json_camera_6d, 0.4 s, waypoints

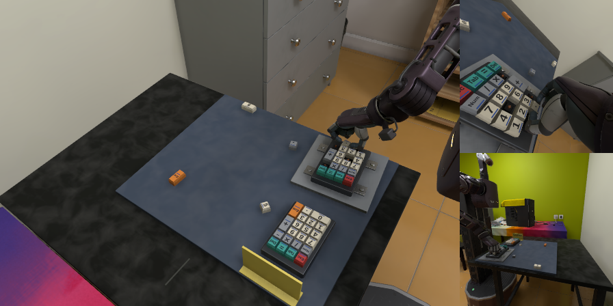R 274 -19 840, 7 69 72, -80 -39 45, 11, tips 14 23 91, 14 56 91, 5 36 62, -8 34 55, -17 33 50. Base. Camera 665, -6 -69 -72
{"arm": {"position": [0.274, -0.019, 0.840], "rotation": [-0.597, 0.608, -0.523, -0.799, -0.394, 0.454], "gripper": 0.011, "thumb": [0.014, 0.023, 0.091], "index": [0.014, 0.056, 0.091], "middle": [0.005, 0.036, 0.062], "ring": [-0.008, 0.034, 0.055], "little": [-0.017, 0.033, 0.050]}, "base": [0.000, 0.000, 0.000]}

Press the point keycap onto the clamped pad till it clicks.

{"arm": {"position": [0.274, -0.018, 0.840], "rotation": [-0.598, 0.608, -0.523, -0.799, -0.394, 0.455], "gripper": 0.006, "thumb": [0.014, 0.025, 0.091], "index": [0.014, 0.051, 0.091], "middle": [0.005, 0.036, 0.063], "ring": [-0.009, 0.034, 0.055], "little": [-0.017, 0.032, 0.050]}, "base": [0.000, 0.000, 0.000]}
